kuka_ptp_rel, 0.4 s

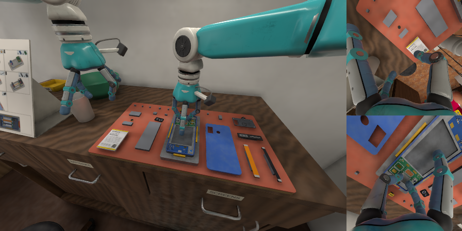R joints 75 1 -73 50 73 -80 -29, 480 49 46, 0 1 -100, -2 100 1, 11, tips 0 -12 123, 76 0 122, 0 12 123, -76 0 122. L joints 57 66 -59 117 -98 88 -28, 399 281 142, -1 0 -100, 2 -100 0, 57, tips 0 35 123, 96 0 108, 0 -35 123, -96 0 109. Torso joints 608. Base. Camera 161 19 291, 78 18 -60, 22 -98 0

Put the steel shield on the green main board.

R: GRIP(18.1)
R: SET_thumb({thumb_x 0.0, thumb_y -15.5, thumb_z 6.2})
R: SET_index({index_x 17.7, index_y 0.0, index_z -11.1})
R: SET_middle({middle_x 0.0, middle_y 20.7, middle_z 9.4})
R: SET_ring({ring_x -18.8, ring_y 0.0, ring_z -12.2})
L: GRIP(57.3)
